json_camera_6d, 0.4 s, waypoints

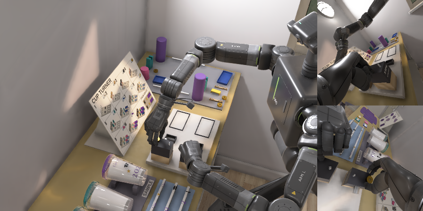R -3 139 1574, -5 77 64, -54 52 -66, 30, tips 14 24 124, 24 69 125, 6 69 125, -10 40 66, -21 40 59. L 129 195 1532, -9 30 95, 6 95 -30, 0, tips 21 -44 80, 17 -48 125, 6 -43 75, -10 -40 67, -22 -39 60. Base. Camera 2029, 6 -77 -63
{"right": {"position": [-0.003, 0.139, 1.574], "rotation": [0.838, 0.384, -0.387, -0.542, 0.517, -0.663], "gripper": 0.030, "thumb": [0.014, 0.024, 0.124], "index": [0.024, 0.069, 0.125], "middle": [0.006, 0.069, 0.125], "ring": [-0.010, 0.040, 0.066], "little": [-0.021, 0.040, 0.059]}, "left": {"position": [0.129, 0.195, 1.532], "rotation": [0.994, -0.030, 0.104, 0.060, 0.953, -0.298], "gripper": 0.000, "thumb": [0.021, -0.044, 0.080], "index": [0.017, -0.048, 0.125], "middle": [0.006, -0.043, 0.075], "ring": [-0.010, -0.040, 0.067], "little": [-0.022, -0.039, 0.060]}, "base": [0.000, 0.000, 0.000]}

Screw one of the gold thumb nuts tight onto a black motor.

{"right": {"position": [-0.008, 0.135, 1.579], "rotation": [0.993, 0.109, -0.046, -0.105, 0.628, -0.771], "gripper": 0.029, "thumb": [0.015, 0.024, 0.124], "index": [0.024, 0.069, 0.125], "middle": [0.007, 0.069, 0.125], "ring": [-0.010, 0.040, 0.066], "little": [-0.021, 0.040, 0.059]}, "left": {"position": [0.129, 0.204, 1.540], "rotation": [0.994, -0.032, 0.100, 0.062, 0.947, -0.315], "gripper": 0.000, "thumb": [0.021, -0.044, 0.080], "index": [0.019, -0.036, 0.120], "middle": [0.006, -0.043, 0.075], "ring": [-0.010, -0.040, 0.067], "little": [-0.023, -0.039, 0.061]}, "base": [0.000, 0.000, 0.000]}
